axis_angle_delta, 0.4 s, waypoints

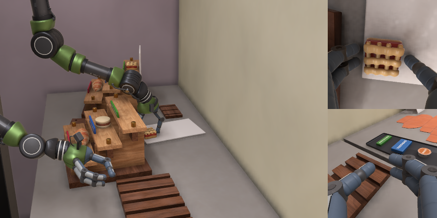R 461 -255 142, 87 -43 -26, -45 -90 0, 21, tips 0 -20 145, 12 18 147, -12 19 147. L 466 298 29, 0 0 -100, 81 59 0, 66, tips 0 42 145, 12 -41 147, -12 -41 147. Base. Camera 800 -1240 753, -16 92 -37, 99 17 0

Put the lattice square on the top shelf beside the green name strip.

right position: 0.0 0.0 0.0; rotation: -0.10 -0.99 -0.01 0.1; gripper: 2.0; thumb: 0.0 0.0 0.0; index: 0.0 0.1 0.0; middle: 0.0 0.0 0.0
left position: 0.1 0.0 0.0; gripper: 5.6; thumb: 0.0 -0.5 0.0; index: 0.0 0.5 0.0; middle: 0.0 0.5 0.0
base: 0.0 0.0 0.0
